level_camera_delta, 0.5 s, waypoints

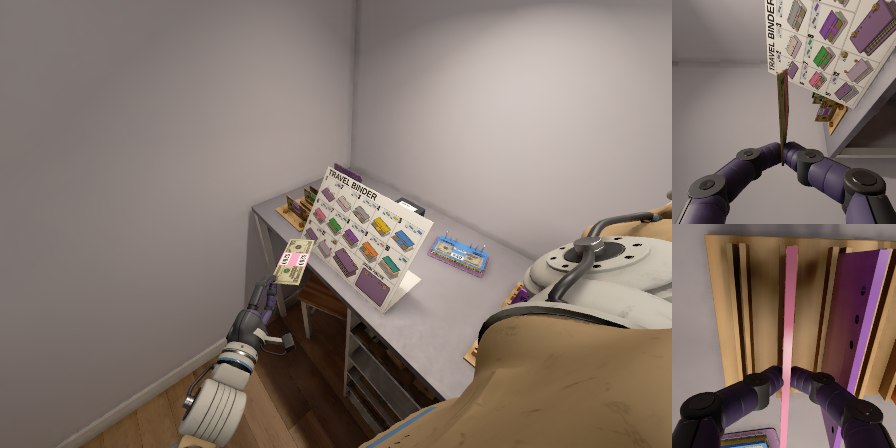R 593 566 386, -9 99 11, -76 0 -65, 0, tips 0 -6 144, 0 9 146. L -138 442 341, 15 3 99, 6 100 -4, 0, tips 0 5 144, 0 -6 146. Base. Head -40 39. Camera 669, 0 63 77, 100 0 0

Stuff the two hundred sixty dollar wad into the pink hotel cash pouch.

R500499498t500528480i500457467 L500500500500500500500t500472481i500541468 B500500500 E501500
